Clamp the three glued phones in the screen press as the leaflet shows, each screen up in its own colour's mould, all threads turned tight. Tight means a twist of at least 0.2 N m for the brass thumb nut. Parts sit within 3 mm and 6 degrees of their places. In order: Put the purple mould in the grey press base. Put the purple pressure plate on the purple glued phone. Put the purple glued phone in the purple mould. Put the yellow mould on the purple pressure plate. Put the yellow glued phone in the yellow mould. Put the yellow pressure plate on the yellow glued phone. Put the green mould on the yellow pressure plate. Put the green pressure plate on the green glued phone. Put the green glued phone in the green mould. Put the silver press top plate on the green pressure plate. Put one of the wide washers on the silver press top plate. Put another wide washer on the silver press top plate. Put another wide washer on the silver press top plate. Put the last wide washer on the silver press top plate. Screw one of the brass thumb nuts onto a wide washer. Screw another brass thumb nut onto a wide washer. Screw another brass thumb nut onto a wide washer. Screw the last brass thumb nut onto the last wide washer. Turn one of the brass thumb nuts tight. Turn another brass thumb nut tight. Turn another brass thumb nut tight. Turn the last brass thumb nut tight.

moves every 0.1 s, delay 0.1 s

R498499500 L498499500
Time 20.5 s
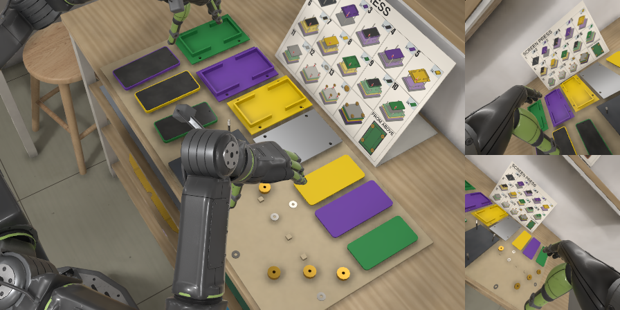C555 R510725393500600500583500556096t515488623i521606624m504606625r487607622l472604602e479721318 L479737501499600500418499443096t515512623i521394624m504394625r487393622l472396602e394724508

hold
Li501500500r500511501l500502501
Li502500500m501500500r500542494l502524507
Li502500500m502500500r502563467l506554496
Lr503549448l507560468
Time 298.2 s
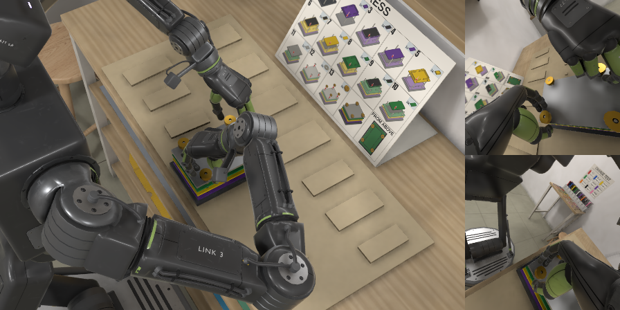C555 R484777434500600500412500548035t515522625i523571625m507572625r490541566l478539560e516730352 L497778471500600500412500548035t515478625i524428625m506428625r490460566l479461559e419704526

R485499502 L514498496
R487499506 L512498492t501495499
R490499509t498504499e502499512 L508498489t503494499
R494499512t496506499 L503498486t505493499
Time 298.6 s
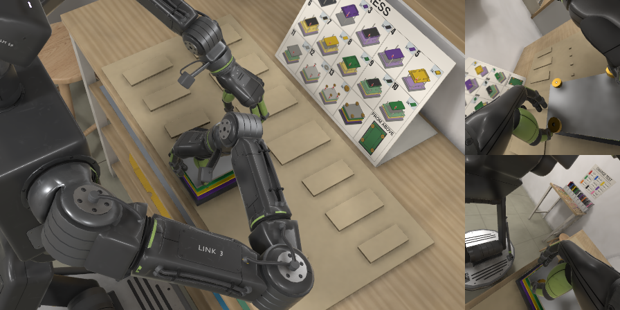C555 R477777434500600500412500548039t518518625i523571625m507572625r490541566l478539560e515731353 L504778471500600500412500548039t512483625i524428625m506428625r490460566l479461559e425703524

R499499514t494506499 L499498484t507493499
R506499513t490505499 L493499484t510494500
R511499510t489501500 L488501488t510499500
R514500505t490495500 L486502495t508504501
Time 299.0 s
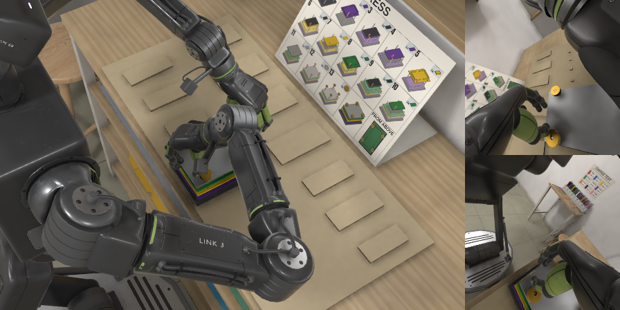C555 R476777439499600500412500548030t521527624i523571625m507572625r490541566l478539560e516731358 L505777466501600500413501548029t510473623i524428625m506428625r490460566l479461559e427704522

R515500500t493492501 L486501500t504506501
R513500494t496489501 L488500505t501507501
R510500490t499489502 L490500508t498507502
R504500487t502492501 L494499510t496506501
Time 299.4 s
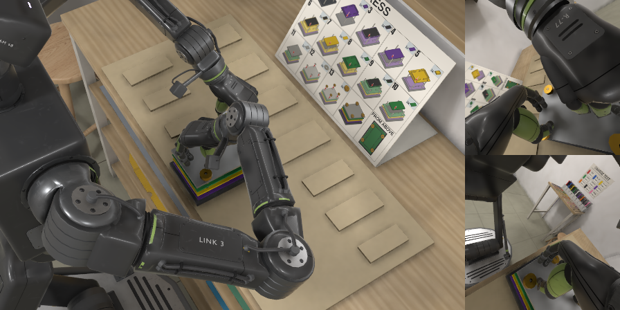C555 R482777440500600500412500548031t509526623i523571625m507572625r490541566l478539560e516730358 L499778465500600500412500548031t521475623i524428625m506428625r490460566l479461559e424704524

R499499487t504495501 L499499512t495504501
R494499489t505498501 L505499511t494502500
R491500491t505501501 L509499508t495499500e505494498
R489500495t504503500 L512498503t495496500
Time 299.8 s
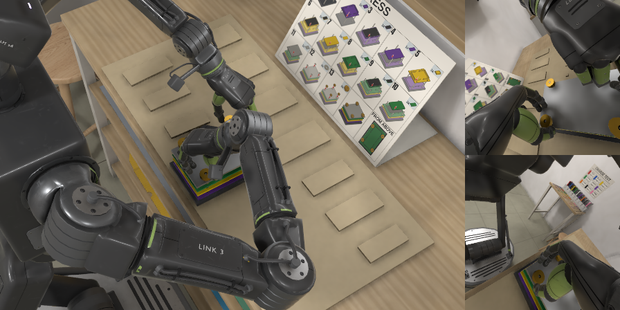C555 R482777435500600500412500548040t510517624i523571625m507572625r490541566l478539560e516730353 L498778469500600500412500548038t519482625i524428625m506428625r490460566l479461559e421704526

R487499499t503505500 L513498498
R487499505t502507499 L511498493t498492499
R490499509t500507499 L508498489t501491499
R495499512t498508499 L503499486t503490499
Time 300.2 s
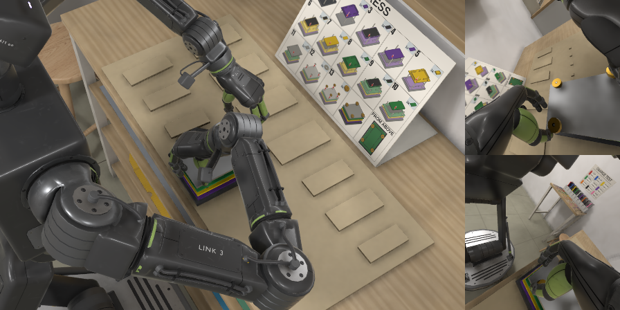C555 R478777434500600500412500548041t517516625i523571625m507572625r490541566l478539560e516731353 L503778471500600500412500548041t512484625i524428625m506428625r490460566l479461559e425703524

R500498514t496508499 L499499485t506491499
R505498513t492506499 L493499485t509494499
R510499511t490501500 L488500488t510499500
R514500506t489496500 L486501494t508504501
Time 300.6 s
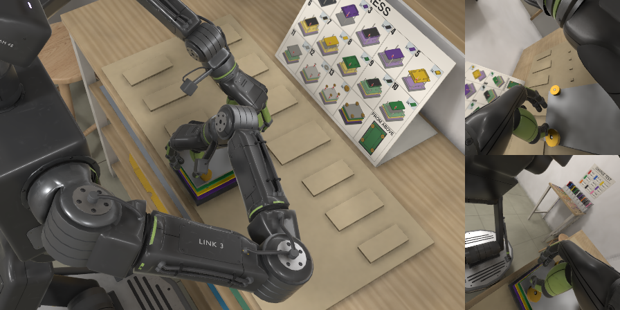C555 R476777439499600500412500548028t522529623i523571625m507572625r490541566l478539560e516731358 L505778465501600500413501548027t510470623i524428625m506428625r490460566l479461559e427703522

R515500500t491492501 L486501500t505507502
R513501494t494489502 L487501504t503509502
R510501490t498488502 L489501508t500510502
R505500487t502489502 L493501512t497510502
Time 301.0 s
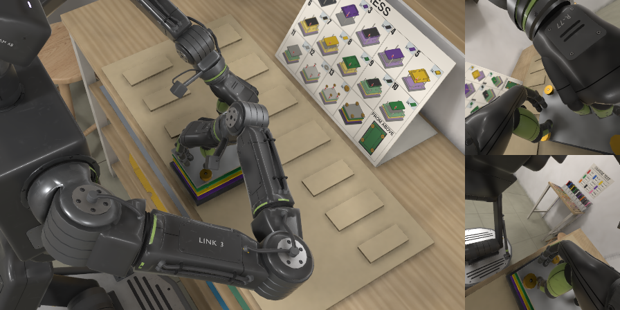C555 R481777441500600500412500548026t510531622i523571625m507572625r490541566l478539560e516731358 L500778464501600499412501548027t520470623i524428625m506428625r490460566l479461559e424704524

R500500486t505491501 L498500513t494509501
R495499488t506496501 L504500512t493506501
R491499491t506500500 L509499509t492502500e505494498
R488499496t503504500 L511499504t494498500
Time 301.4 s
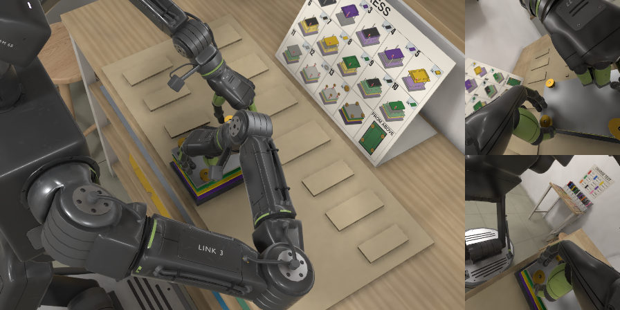C555 R482777435500600500412500548040t512517625i523571625m507572625r490541566l478539560e516730353 L499778470500600500412500548040t518483625i524428625m506428625r490460566l479461559e421703526

R487500499t503506500 L512498499t496496499
R489499504t501507499e501499508 L510499493t498495499
R490499509t500508499 L507499489t501493499
R494499513t498509499 L502499487t503494499
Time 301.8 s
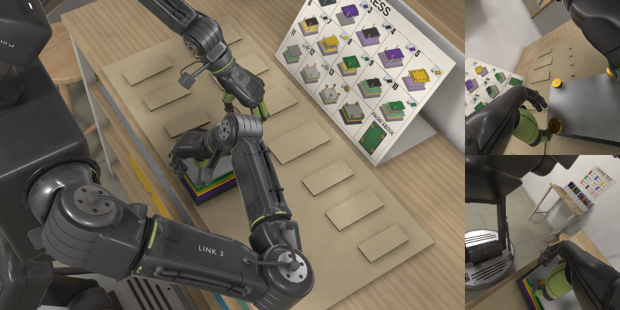C555 R477777434500600500412500548041t518516625i523571625m507572625r490541566l478539560e516731353 L504778470500600500412500548039t510483624i524428625m506428625r490460566l479461559e425702524

R499498514t495509499 L498499486t506494500
R505498513t491507499 L493500486t509495500
R510499510t490501500 L488501489t511498501
R514500505t491496500 L485502494t510503501
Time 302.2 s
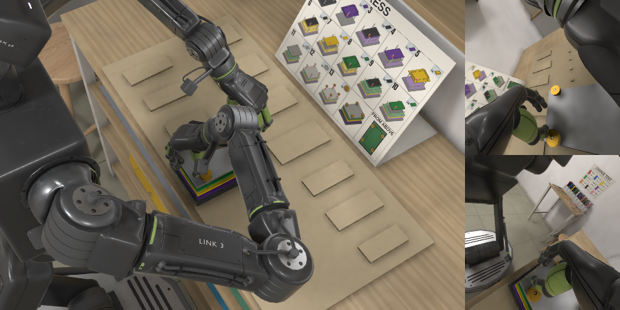C555 R476777439499600500412500548027t520530623i523571625m507572625r490541566l478539560e516731358 L505778465501600500413501548029t509472623i524428625m506428625r490460566l479461559e428703522

R514500500t493492501 L484502499t507507502
R513501495t496489502 L486501505t504509502
R510501490t499487502 L489501509t501510502
R505501487t503488502 L494500511t498507501
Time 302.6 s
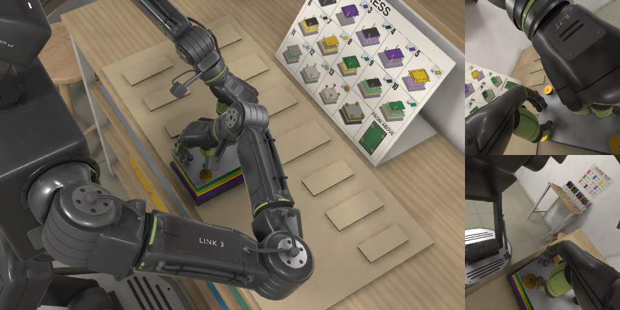C555 R481777440500600500412500548027t509530623i523571625m507572625r490541566l478539560e516731358 L499778465500600500412501548031t521474624i524428625m506428625r490460566l479461559e424703524

R502500486t505490501 L497500512t495505500
R504500488t507495501 L495499509t495502500
R507500492500497500500t505500500 L491500505500498500500t495500500
R506500496500477499500t502504500 L492501502500484501500t497497500e490517503
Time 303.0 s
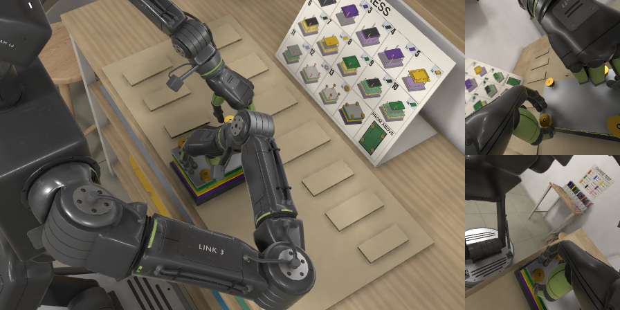C555 R483777436500600500412500548039t512517625i523571625m507572625r490541566l478539560e516730353 L498779469500600500412500548038t519482625i524428625m506428625r490460566l479461559e420703526

R502500499500456499500t501505500 L497500501500469501500
R499499501500446500500 L500499501500462499500t500497499
R499499501500446500500t500502500e499492551 L500499500500462499500
R499498500500464500500 L499498499500474499500t500499500
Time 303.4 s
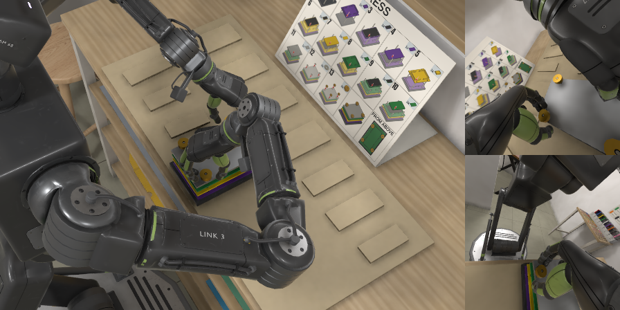C555 R485778434500600500400500495036t515521625i523571625m507572625r490541566l478539560e516729366 L496779471500600500401500512035t515479625i524428625m506428625r490460566l479461559e418711526

R500498499499487500500
L500499497501499500500
hold
hold
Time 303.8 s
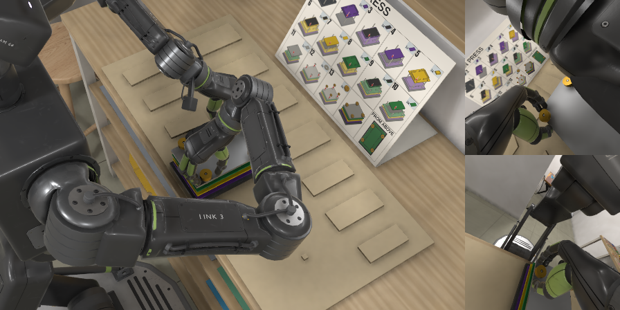C555 R485777434500600500407500464035t515522625i523571625m507572625r490541566l478539560e516727374 L496779470500600500401500489034t515478625i524428625m506428625r490460566l479461559e420715524

R499500500 L499499500
hold
hold
hold
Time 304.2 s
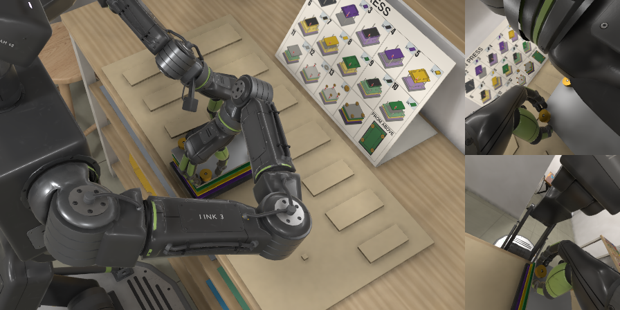C555 R485778434500600499407500464035t515522625i523571625m507572625r490541566l478539560e516727375 L496779471500600500401500489034t515478625i524428625m506428625r490460566l479461559e420715524

R499499500501502500500t500506500i500495500m499496501 L499498498500502500500t500494500i500504500m500505500
R498499500501505499500 L499497498500505500500
R499500500500507499500t500506500i500495500m500495500 L499497499500507500500t500494500i500505500m500505500
R499500499500511500500t500505500i500495500m500494500 L499498500500510500500t500495500i500505500m500505500
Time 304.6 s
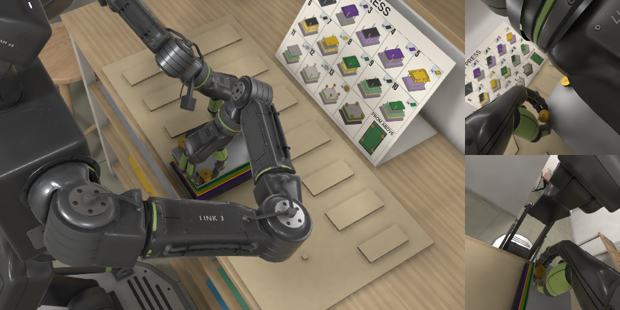C555 R485778435501600500405501469026t515527625i523567625m506568626r490541566l478539560e516728374 L496778470500600500400500494025t515473625i524432625m506433625r490460566l479461559e420714525

R499499499500521500500t500505500i500495500m500494500 L499499500501521500500t500495500i500505500m500501500
R499499499500532500500t500500499i500500499m500495500 L498500499501533501500t500500499i500505500m500499500e497476505
R500499499501536500500t501506498i500498499m500498498 L498499499500536501500t500495498i499502499m500503498
R500499499501533501500t501513496i499495498m500495497r500500497l501501498 L499499500500533500500t500489496i499504498m500508497r500500497l500500498e504473501
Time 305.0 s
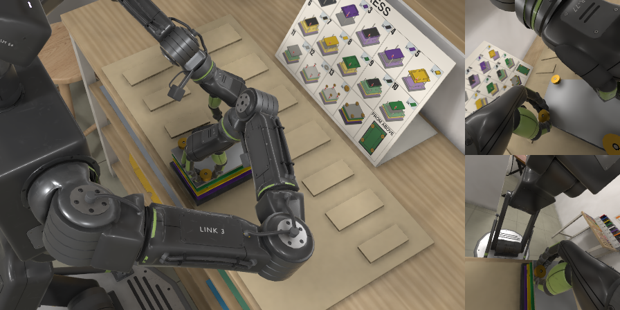C555 R485778435501600500400501506022t515528625i524565625m506564626r490541566l478539560e517729366 L495778470499600501405499531021t516470624i524435626m506433626r490460566l479461559e418709526

R500499499500529500500t502517495i499492498m500493496 L500499500500529500500t501484496i499507498m500510497l501500497
R499499499500527500500t502513496m500494497r500500497l501501497 L500498500500527500500t500488497i499506499m500508498r500500497
R498499500501527500500t502509498i499494499m500495498r500500497e498498477 L500498500499528500500t500489497m500507498r500500497l501499498
R499499500500530500500l500500498 L500498499499531500500t499487496i499506498r500500497l500500498
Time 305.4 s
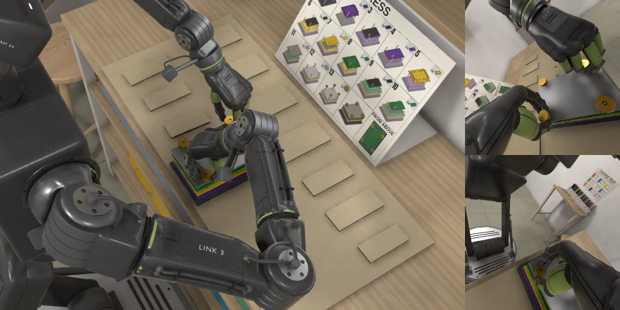C555 R485778434500600500412500548019t514530624i524564625m507564625r490541562l479540557e516730353 L496779471500600501427499568018t517469624i524436625m506435625r490460562l479461556e420701526

R499499499500533500500t503510498r500500497l500500498 L499498499500534500500t499485496m500508497r500500497l500500498e509518494
R499499499500534500500l500500498 L499498499500535500500t499485495r500500497l500500498
R498499499500538500500t502511497r500501497l500501498e487518479 L500498498500539500500l500499498
R498499499500543500500e482527482 L500498498500544500500t499487496i499505498m499507497r500499498l500499498e530510480
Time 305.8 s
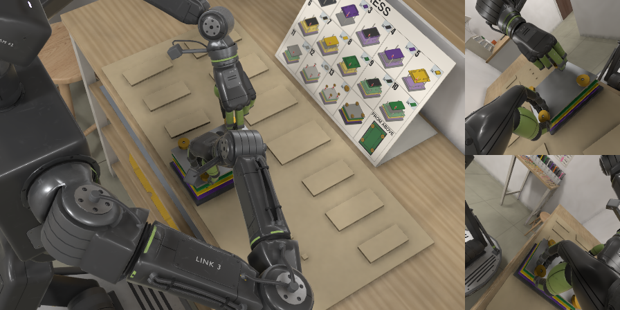C555 R485778434501600500447501585019t515530624i524564625m507564625r490541559l479540554e514730343 L496779471500600501470499595018t516469624i524436625m507435625r490460559l479460554e424708523

R498499499500547500500t502512496i498494498r500501498l500501498 L500498498500547500500t499485495m499508497l500499498
R498500500500548500500t503514496i498493498m499495498r500501498l500501498 L500498498500549500500r499499499
R498500500500551500500t503515496i498492498m499493498 L499498497500552500500m500507497r499499499l500499499e541500464
R499499500500554500500t504516496m500494498r500501499 L499498497501555500500
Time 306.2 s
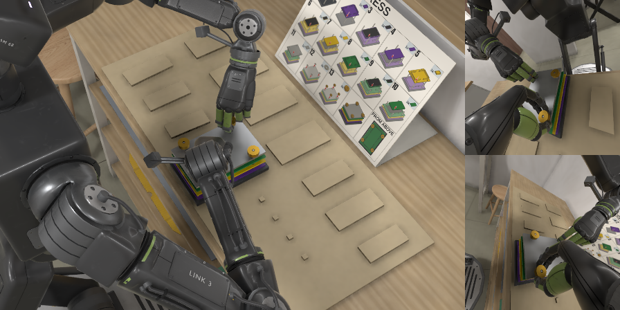C555 R485778434500600500515500599019t514530624i524564625m506564625r490542557l478542552e507741339 L496779471501600500540500592018t516469624i523437625m506436625r490459557l478459551e438712513

R499499500500553500500 L499498496501553501500
R499499500500536499500 L499498496501535501500m500506498r500498499
R498499500499516499500 L498498497501516501500
R498499500499507499500 L498498497501508500500
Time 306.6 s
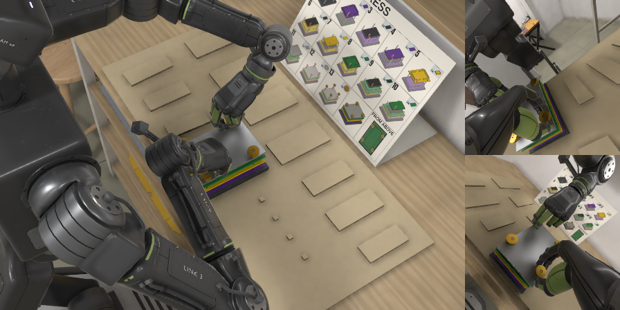C555 R485778434500600501570499571019t515530624i524563626m506563625r490543556l478542551e499755350 L496779471500600500586500551018t517470624i523437624m506437625r490457556l478458551e451711500

R499499500499505500500 L498498497501506500500t497484495m500505498
R499499500499505500500 L498498497500506500500
R499499500499505500500 L498498497500506500500e505497494
R499499500499505500500 L498498497500506500500
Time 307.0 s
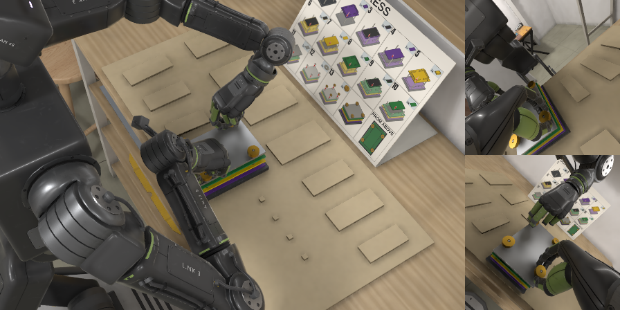C555 R485778434500600501576500565019t515530624i524563626m506563625r490543556l478542551e497757353 L496779471500600500590500544018t517470624i523437624m506436625r490457556l478458551e452711498

R499499500500505499500 L498498497501506500500t496484495i500504499
R499499500500505499500 L498498497501506500500
R499499500499505500500 L498498497500506500500
R499499500499506500500 L498498497500505500500
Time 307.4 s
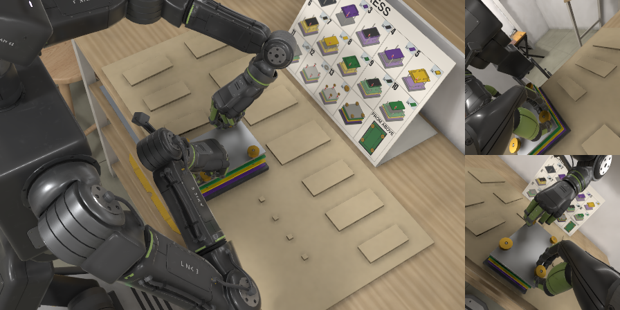C555 R485778434500600501581499558019t515530625i524563626m506563625r490543556l478542551e496758355 L496779471500600500594500535018t517470624i524437625m506436625r490457556l478458551e453710496

R499499500499506500500 L498498497501505500500
R499499500499505500500 L498498497501506500500
R499499500500505500500 L498498497500506500500
R499499500500505500500 L498498497500506500500
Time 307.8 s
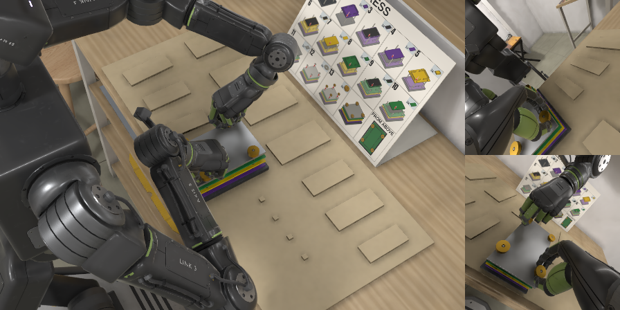C555 R485778434500600501586500551019t515530625i524563626m506563625r490543556l478542551e494759358 L496779471500600500596500528019t517470624i524437625m506436625r490457556l478458551e454709495

R499499500499505500500 L498499497501506500500
R499499500499505499500e502500509 L498499497501506500500
R497498503500504500500e510493511 L498498497500506500500t495484495
R492496509502501501500e533468519 L498498497500506500500
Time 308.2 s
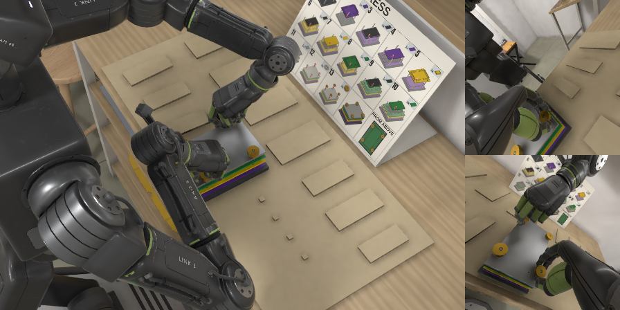C555 R485778434500600501590499544019t515530624i524563626m506563625r490543556l478542551e493760360 L497779471500600500598500519018t517470624i524437625m507436625r490457556l478458551e455709494

R492498507501502501500e552441526 L498499497501506500500
R501501496497507500500t505516495m500488496e549432524 L497499497500505500500
R505502491496506499500t500507497i500498499m499487495e527456512 L497498497500503500500
Rt496507498i500497499e509485502
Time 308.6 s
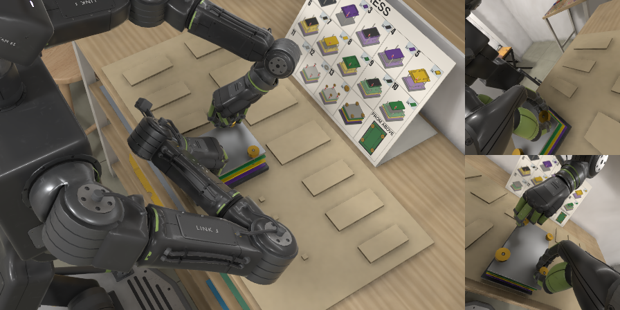C555 R484777436500600502592499538009t522537623i523557624m507565625r490543556l478542551e511740369 L497779471500600499599500512018t514470624i524437625m507436625r490457556l478458551e455709493

R501501493t492507498m499490496
Rt491507498 Lt499484495i499502500
hold
Rt490507497
hold
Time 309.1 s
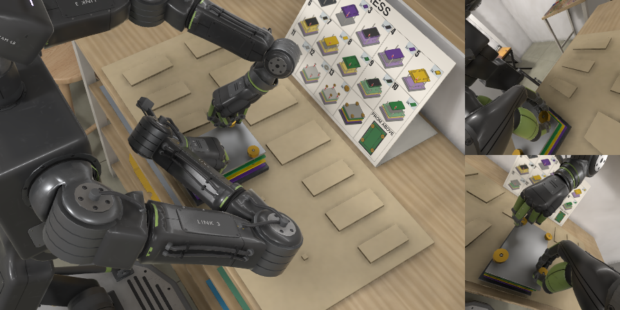C555 R484778436500600502593499537009t522537623i523557624m506564625r490543556l478542551e513736371 L496779471500600499599500512019t514470624i524437625m507436625r490457556l478458551e455709493

Rt489507497
hold
Lt500484495i500503499
hold
Rt488508497m501490496
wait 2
R501500492t493507498m499492497 L499498497501499500500t500485496
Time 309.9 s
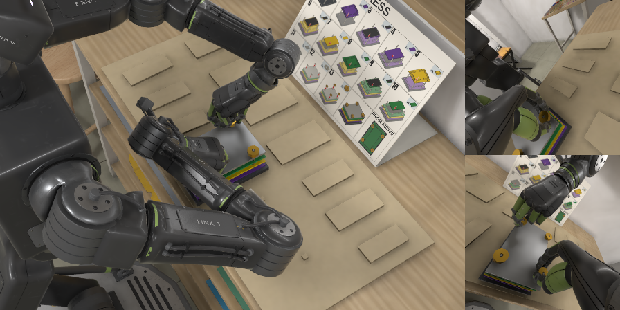C555 R484778436500600502593499537009t521536623i523556624m507564625r490543556l478542551e513736371 L496779471500600499599500512018t514470624i524438625m507436625r490457556l478458551e455709493

R501500492498499500500t495503499i500499500m499496499 L501498499501498500500t500493498i500501499m500503499
R501500493498498500500t500499500i500501500m499500500 L501498499501498500500t500501500i500499500m500499500
R501500493499497500500t500497500i500502500m500502500 L500498498501497500500t500503500i500498500m500498500
R501500494499495500500t499495500i500503499m500503499 L500498498500496500500t500505500i500496500m500497499
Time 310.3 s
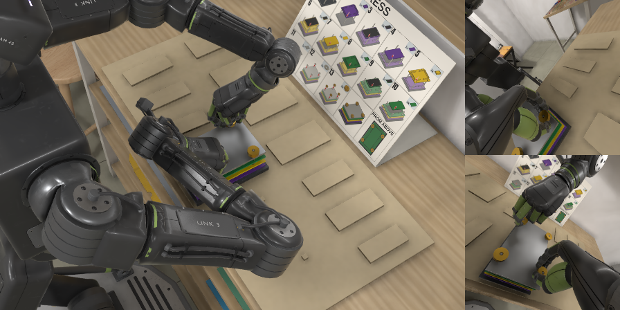C555 R484777436500600501592499539012t524536623i524559624m507566626r490543556l478542551e513736370 L497778471500600500599500514021t514471624i524436625m507433626r490457556l478458551e455709493

R501500496499490500500t495490501i500508500m500507499r500498502l500499501 L499499499500491500500t500507500i500494500m500495499r500501502l500501501
R501501497499472500500t492489501i500509501r500498506l501498505 L499500500500472500500t501505500i499494500m500496500r500502506l500500503e491502512
R500501498499453499500t491490501i499510501m500502500r500500505l500499503 L498500501500453499500i499497500m500498500r500501504l500501504
R499499499500444499500t496496500i500504500r500500503l501498503e513460449 L498499501500444499500r500503504l501502506e474504536
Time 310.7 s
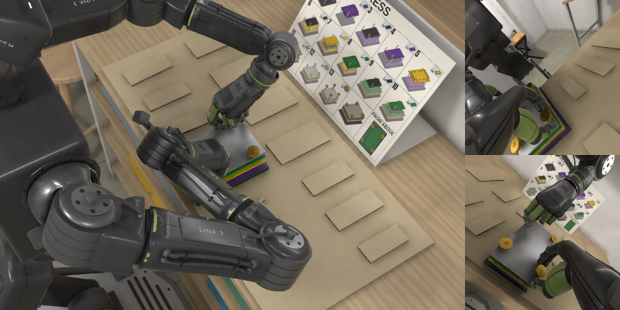C555 R485778434500600500576500565032t518524624i524569625m507573625r490541560l478540554e516731363 L497778471500600500590500544033t515477624i524429625m507429625r490458560l478459553e454710495

R499499499500443500500t499500500r500500502l501498503 L498499501500443500500r500502504
R499498499500449500500i500498500m499499500 L498498501499449500500
R500498499501455501500r500500502l500500502 L497498500499455499500r500500502l500500502e468499531
R501498500501459501500r500500502 L497499500499459499500r500500502
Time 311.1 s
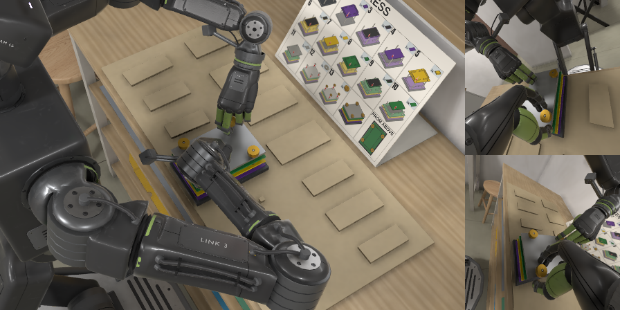C555 R484778434501600499505501600034t515523624i524571625m506571625r490541563l479538558e520715346 L497778471500600501531499595034t515477624i524429625m507429625r490461564l479461558e441712511

R501498501501466500500l500500501e506460513 L498499500499466500500
R501498501501471500500r500500502l500500501 L498499500499471500500r500499501
R502499500500473500500 L499499500500473499500
R501500500500473500500r500499501l500501501e502499510 L498500499500473499500
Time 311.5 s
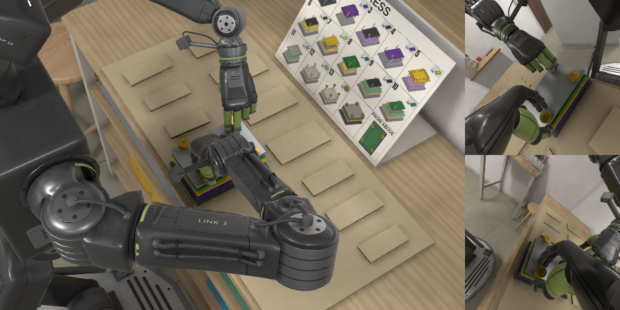C555 R485778434501600500456500590033t515523624i523570625m506571625r490541565l479538559e522699349 L496778471499600500480500598034t515478624i524429625m507429625r490460566l478461559e429710520

R499498501501472500500e500522503 L498499499500472499500e486486510
R498498499500471501500e499532503 L498498499500471500500e492477507
R499498499500470501500e498533509 L499498499500471500500
R499500500501471500500 L499500499500472500500
